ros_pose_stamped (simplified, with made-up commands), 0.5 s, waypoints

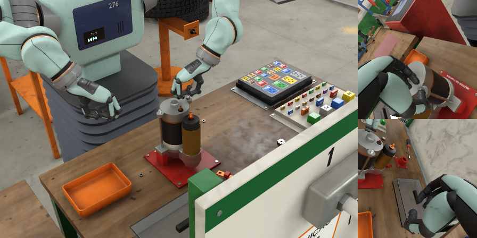R 447 -219 251, 0 1 -100, 76 65 1, 8, tips 15 25 91, 15 54 92, 6 36 62. L 420 43 183, 0 -1 -100, 24 97 -1, 6, tips 15 -26 91, 15 -52 92, 6 -37 62. Base. Camera 1133 -520 795, -64 48 -60, 62 79 -3
right_pose: {position: {x: 0.4473, y: -0.2188, z: 0.2514}, orientation: {x: -0.421, y: -0.907, z: -0.003, w: 0.001}}
right_gripper: {position: 0.0079}
right_thumb: {thumb_x: 0.0147, thumb_y: 0.0247, thumb_z: 0.0906}
right_index: {index_x: 0.0145, index_y: 0.0543, index_z: 0.0920}
right_middle: {middle_x: 0.0056, middle_y: 0.0360, middle_z: 0.0620}
left_pose: {position: {x: 0.4195, y: 0.0427, z: 0.1829}, orientation: {x: 0.118, y: 0.993, z: -0.003, w: 0.003}}
left_gripper: {position: 0.0061}
left_thumb: {thumb_x: 0.0145, thumb_y: -0.0259, thumb_z: 0.0907}
left_index: {index_x: 0.0151, index_y: -0.0525, index_z: 0.0919}
left_middle: {middle_x: 0.0057, middle_y: -0.0366, middle_z: 0.0619}
base: {forward: 0.0000, left: 0.0000, turn_left: 0.000}

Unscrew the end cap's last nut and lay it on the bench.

right_pose: {position: {x: 0.4467, y: -0.2174, z: 0.2515}, orientation: {x: -0.421, y: -0.907, z: -0.003, w: 0.001}}
right_gripper: {position: 0.0076}
right_thumb: {thumb_x: 0.0148, thumb_y: 0.0247, thumb_z: 0.0905}
right_index: {index_x: 0.0145, index_y: 0.0542, index_z: 0.0919}
right_middle: {middle_x: 0.0056, middle_y: 0.0361, middle_z: 0.0621}
left_pose: {position: {x: 0.4194, y: 0.0439, z: 0.1824}, orientation: {x: 0.255, y: 0.967, z: -0.003, w: 0.000}}
left_gripper: {position: 0.0001}
left_thumb: {thumb_x: 0.0146, thumb_y: -0.0326, thumb_z: 0.0907}
left_index: {index_x: 0.0150, index_y: -0.0496, index_z: 0.0921}
left_middle: {middle_x: 0.0057, middle_y: -0.0367, middle_z: 0.0620}
base: {forward: 0.0000, left: 0.0002, turn_left: 0.000}
